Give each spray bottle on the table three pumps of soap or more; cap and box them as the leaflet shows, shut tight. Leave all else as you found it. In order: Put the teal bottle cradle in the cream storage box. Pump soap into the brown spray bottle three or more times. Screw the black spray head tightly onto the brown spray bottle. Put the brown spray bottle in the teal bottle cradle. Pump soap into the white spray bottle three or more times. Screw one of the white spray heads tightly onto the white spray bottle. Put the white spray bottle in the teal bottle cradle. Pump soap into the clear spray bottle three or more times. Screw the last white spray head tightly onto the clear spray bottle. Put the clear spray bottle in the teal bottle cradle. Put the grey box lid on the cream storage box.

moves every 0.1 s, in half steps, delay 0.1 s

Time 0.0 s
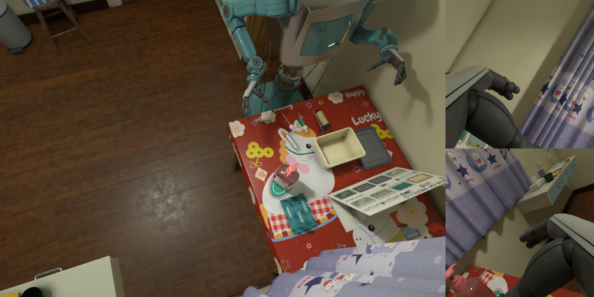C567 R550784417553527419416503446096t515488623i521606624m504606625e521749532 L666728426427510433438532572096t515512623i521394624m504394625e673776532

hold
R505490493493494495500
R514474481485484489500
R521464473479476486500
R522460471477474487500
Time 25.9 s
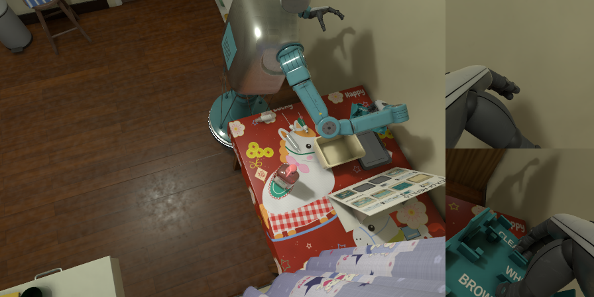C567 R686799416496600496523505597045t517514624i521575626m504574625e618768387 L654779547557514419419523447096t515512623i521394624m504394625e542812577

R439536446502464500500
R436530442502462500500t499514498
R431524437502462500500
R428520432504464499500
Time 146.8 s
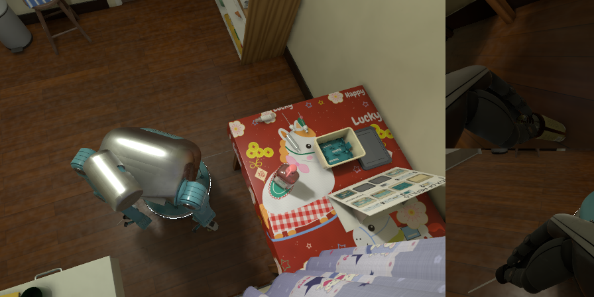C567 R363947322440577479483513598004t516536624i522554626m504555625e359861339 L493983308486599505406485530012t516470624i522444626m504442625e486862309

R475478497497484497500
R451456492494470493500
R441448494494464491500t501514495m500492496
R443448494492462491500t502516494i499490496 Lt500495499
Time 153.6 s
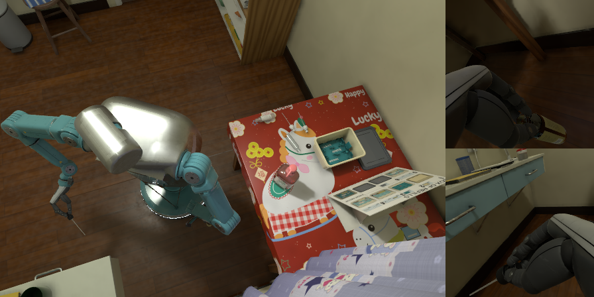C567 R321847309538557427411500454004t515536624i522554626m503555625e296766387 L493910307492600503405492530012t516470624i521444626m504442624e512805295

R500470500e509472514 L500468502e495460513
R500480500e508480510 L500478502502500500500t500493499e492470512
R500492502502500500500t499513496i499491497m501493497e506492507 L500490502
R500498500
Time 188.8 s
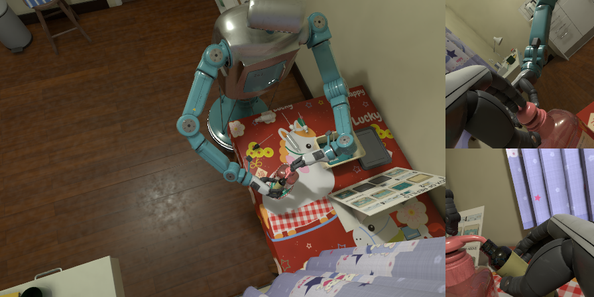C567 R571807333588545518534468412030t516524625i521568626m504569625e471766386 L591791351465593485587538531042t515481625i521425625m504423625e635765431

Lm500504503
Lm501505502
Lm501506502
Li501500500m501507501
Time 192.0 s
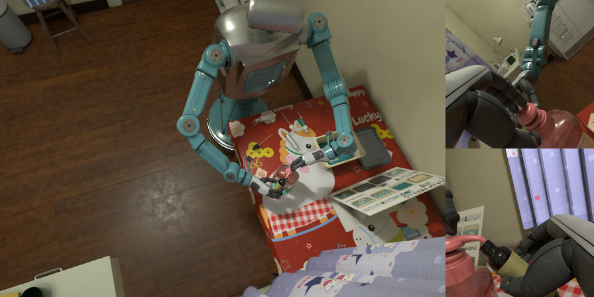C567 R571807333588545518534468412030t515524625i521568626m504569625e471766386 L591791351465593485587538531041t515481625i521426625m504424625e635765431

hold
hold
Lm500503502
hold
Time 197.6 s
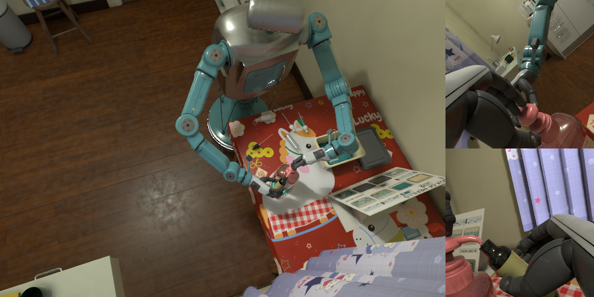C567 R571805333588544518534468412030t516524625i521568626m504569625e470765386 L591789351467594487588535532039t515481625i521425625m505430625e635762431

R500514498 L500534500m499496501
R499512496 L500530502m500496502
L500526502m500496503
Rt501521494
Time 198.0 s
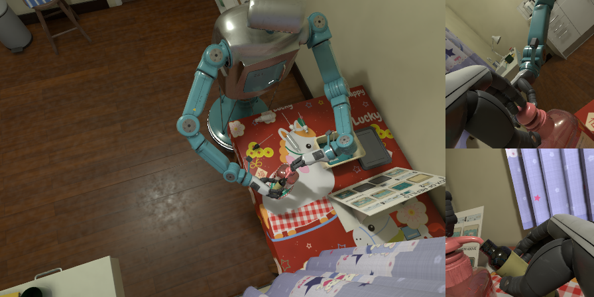C567 R571807333588545518534468412030t516524625i521568626m504569625e471766386 L591791351466593487588536532040t515481625i521425625m504427623e635764431

L500524500i501500500m500496504
L500522500m500496504
R500494498 L498512500m500496504
R500488500 L498498498m500496504
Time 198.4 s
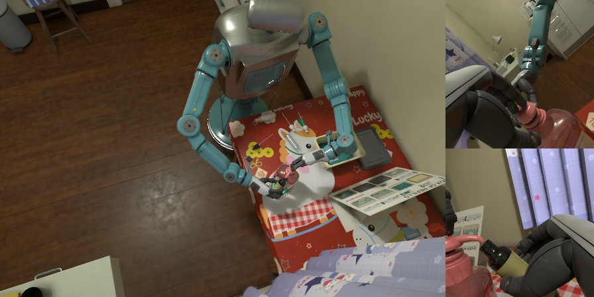C567 R571808333588545518534468412030t516524625i521568626m504569625e471766386 L591791351466593486588537532041t515481625i521425625m504425624e635764431

R500484500 L498486498m500497503
R500488500 L498482500
R500494500 L498490500m500500501
Lm500502500
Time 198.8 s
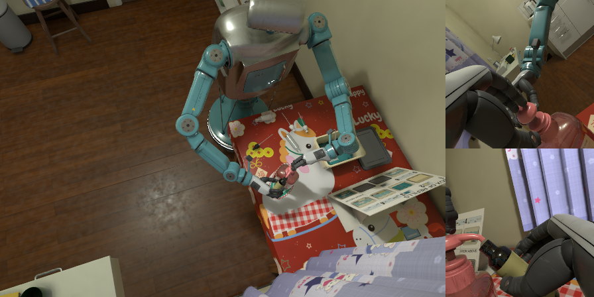C567 R571805333588545518534468412030t516524625i521568626m504569625e470765386 L591788351467594487588535532043t515481625i522425625m504422627e635762431

R500502500 L498512500m500503498
R500508498 L500526500
R500512500 L502534500m500502498
R500514500 L502536502m500503499
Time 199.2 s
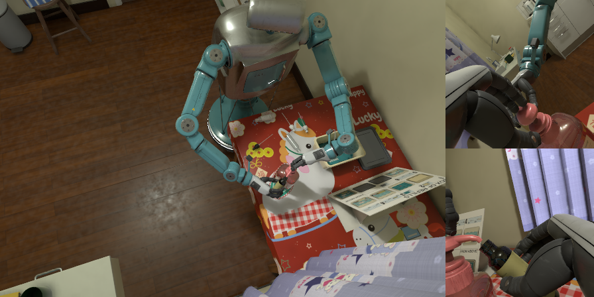C567 R571805333588544518534468412030t516524625i521568626m504569625e470765386 L591789351467594488588535532042t515481625i522425625m504423626e635763430

R502512498 L502532502
R502512498 L503528503i499501500m500505500
L503526503
Lm501506501
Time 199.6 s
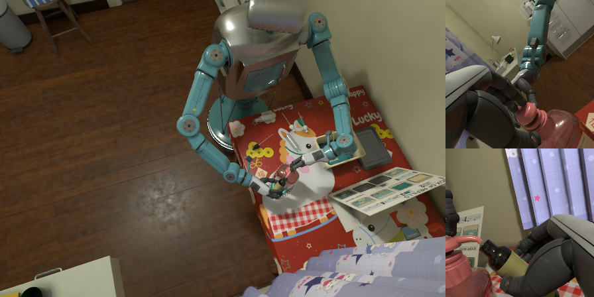C567 R571807333588544518534468412030t516524625i521568626m504569625e471766386 L590792351466593487588536532043t515481625i522424625m504422625e635764431

L502522502m501507501
hold
Lm501508500
Li500501500m501508500
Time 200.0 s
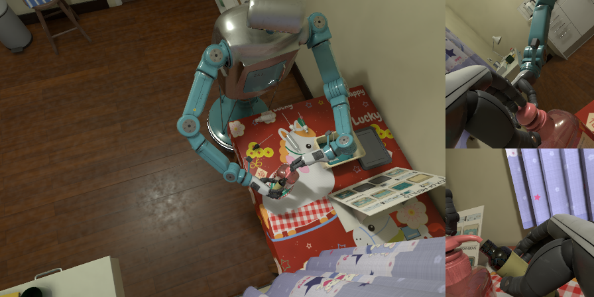C567 R571808333588544518534468412030t516524625i521568626m504569625e471766386 L590792351466593486588537532042t515481625i521425625m504422625e635765431

hold
Lm501509500
hold
Lm501509500
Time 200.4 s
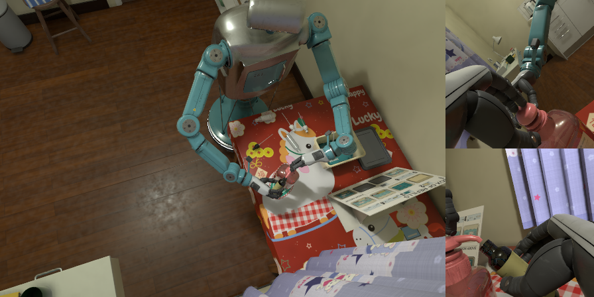C567 R571808333588545518534468412030t516524625i521568626m504569625e471766386 L590792351466593486587537532042t515481625i521425625m504423625e635765431

Lm501510500
hold
hold
Lm501510499
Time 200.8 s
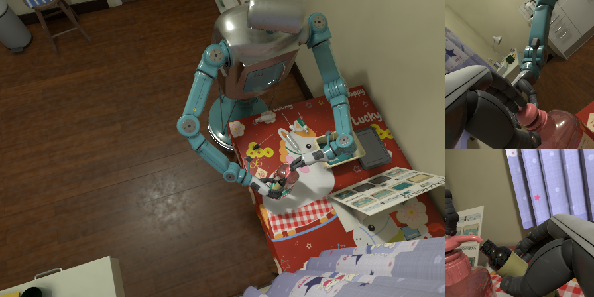C567 R571808333588544518534468412030t516524625i521568626m504569625e471766386 L590791351466593486587537532041t515481625i521426625m504424626e635765431

hold
Lm501510499
Li500499500m501511499
hold
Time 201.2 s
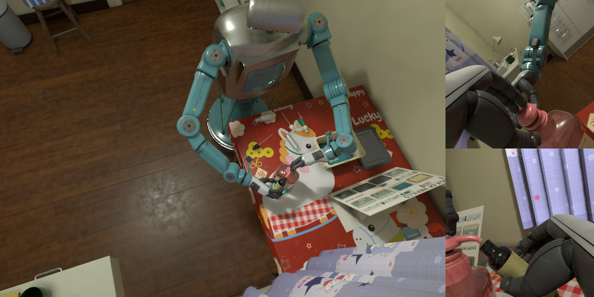C567 R571808333588544518534468412030t516524625i521568626m504569625e471766386 L590791351466593486587537532041t515481625i521426625m504424626e635765431

hold
hold
hold
Lm500511498
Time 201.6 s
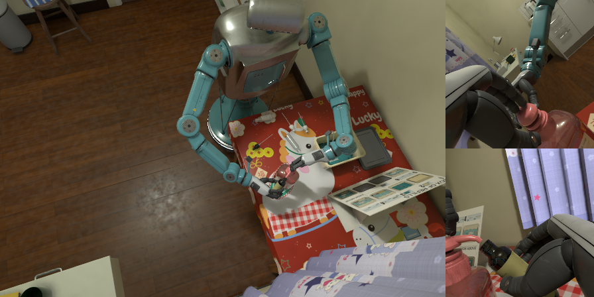C567 R571808333588544518534468412030t516524625i521568626m504569625e471766386 L590791351466593486587537532042t515481625i521425625m504424626e635765431

hold
hold
Lm501511498
hold
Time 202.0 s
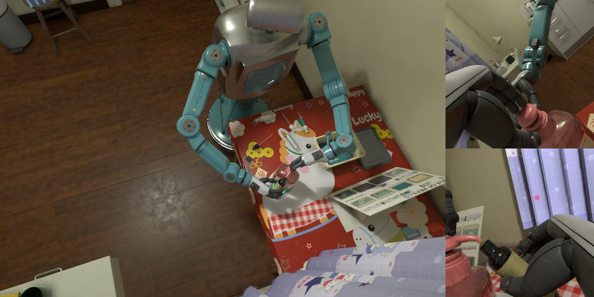C567 R571808333588544518534468412030t516524625i521568626m504569625e471766386 L590791351466593486587537532041t515481625i521425625m504425625e635765431

hold
hold
Lm500510499
hold
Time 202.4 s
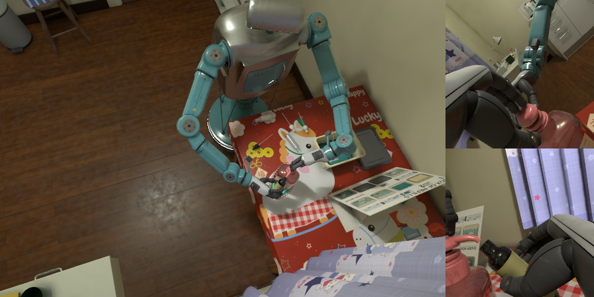C567 R571808333588544518534468412030t516524625i521568626m504569625e471766386 L590791351466593486587537531041t515481625i521425625m505426625e635765431

hold
Lm500510500
hold
hold
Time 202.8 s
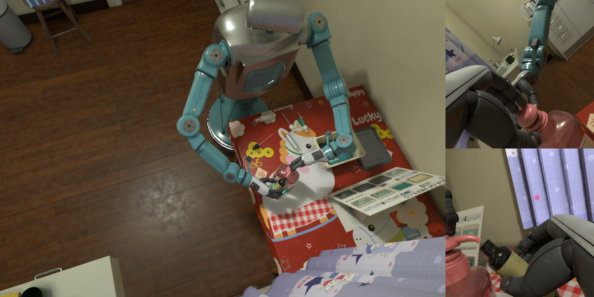C567 R571808333588544518534468412030t516524625i521568626m504569625e471766386 L590791351466593486587537531041t515481625i521425625m504425625e635765431

hold
hold
Lm501511498
hold
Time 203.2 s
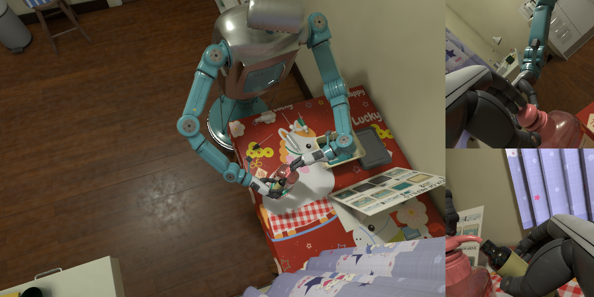C567 R571808333588544518534468412030t516524625i521568626m504569625e471766386 L590791351466593486587537531041t515481625i521425625m503425626e635765431

hold
hold
hold
Lm501510498
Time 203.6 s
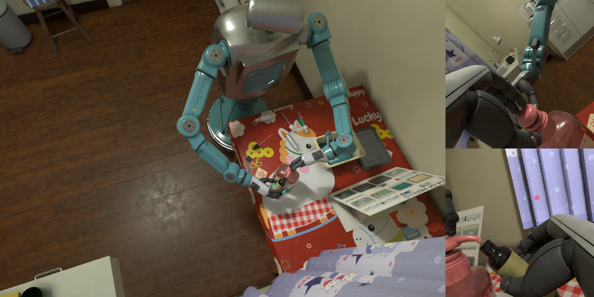C567 R571808333588544518534468412030t516524625i521568626m504569625e471766386 L590791351466593486587537531041t515481625i521425625m504425625e635765431

hold
hold
hold
hold
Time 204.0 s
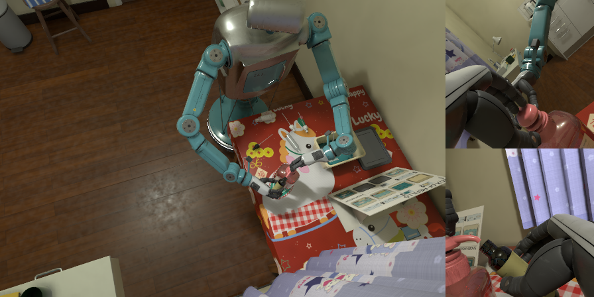C567 R571808333588544518534468412030t516524625i521568626m504569625e471766386 L590791351466593486587537531041t515481625i521425625m504426625e635765431

Lm501509499
hold
hold
Lm500509500
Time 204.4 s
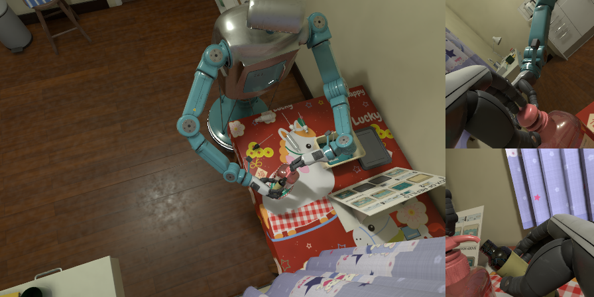C567 R571808333588544518534468412030t516524625i521568626m504569625e471766386 L590791351466593486587537531041t515481625i521425625m505426625e635765431

hold
hold
L505512503m501509499
L505492503
